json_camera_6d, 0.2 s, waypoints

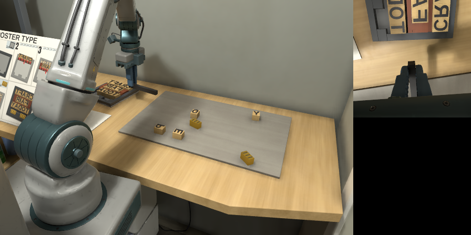R -165 -132 1036, -3 86 52, 49 -44 75, 11. Base. Camera 503, 2 -86 -51
{"arm": {"position": [-0.165, -0.132, 1.036], "rotation": [-0.869, -0.276, 0.410, 0.493, -0.437, 0.752], "gripper": 0.011}, "base": [0.000, 0.000, 0.000]}

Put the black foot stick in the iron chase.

{"arm": {"position": [-0.221, -0.138, 1.052], "rotation": [-0.860, -0.294, 0.416, 0.508, -0.432, 0.745], "gripper": 0.007}, "base": [0.000, 0.000, 0.000]}
